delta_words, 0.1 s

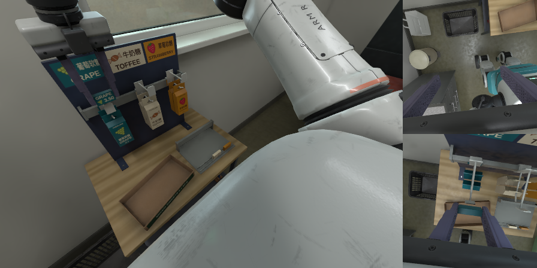R -257 218 345, -9 99 9, 73 0 68, 48. L -324 -6 -130, 0 100 0, 72 0 69, 128. Base. Head -44 47. Camera 620, 0 73 69, 100 0 0

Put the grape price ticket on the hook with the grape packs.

R left 6 down 7 away 7 tipaway 1 close 2 L right 0 B500500500
